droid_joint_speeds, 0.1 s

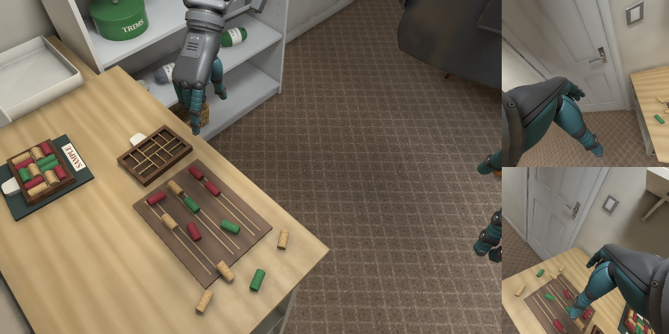R joints -6 71 27 126 76 -77 24, 458 -381 349, 5 12 -99, 99 12 7, 62, tips 15 -7 124, 15 97 126, 6 44 74, -10 40 66. L joints 99 33 -71 114 67 -102 88, 493 54 454, 5 -11 -99, -98 -19 -3, 96, tips 15 12 123, 21 -106 124, 4 -106 125, -13 -107 122. Torso joints 506. Base. Camera 808 -76 817, -49 -30 -82, -52 85 -1

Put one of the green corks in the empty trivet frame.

[0.41, 0.26, -1.05, -0.32, 0.12, 0.74, 0.15, 0.44, 0.000, -0.011, 0.006, 0.000, 0.000, 0.000, 0.000, 0.000, 0.000, 0.000, 0.000, 0.000, 0.00, 0.00, 0.00, 0.00, 0.00, 0.00, 0.00, 0.00, 0.000, 0.000, 0.000, 0.000, 0.000, 0.000, 0.000, 0.000, 0.000, 0.000, 0.000, 0.000, 0.000, 0.000, 0.000, 0.00]
